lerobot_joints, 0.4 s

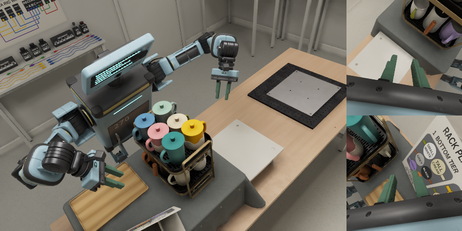R joints 133 48 -72 76 -68 95 -23, 555 -272 544, 28 48 -83, 87 -49 1, 34. L joints 143 70 -97 101 -57 80 -29, 477 309 453, 24 -52 -82, -91 -42 0, 31. Torso joints 449. Base. Camera 1081 -349 1237, -61 38 -69, 65 74 -16
{"right_j1.pos": 133.1, "right_j2.pos": 48.0, "right_j3.pos": -72.4, "right_j4.pos": 75.9, "right_j5.pos": -67.6, "right_j6.pos": 94.9, "right_j7.pos": -22.6, "right_grip.pos": 31, "left_j1.pos": 143.2, "left_j2.pos": 69.5, "left_j3.pos": -96.6, "left_j4.pos": 101.5, "left_j5.pos": -56.7, "left_j6.pos": 79.7, "left_j7.pos": -29.3, "left_grip.pos": 28, "t1.pos": 449.3, "forward.pos": 0.0, "left.pos": 0.0, "turn_left.pos": 0.0}

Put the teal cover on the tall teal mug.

{"done": true}
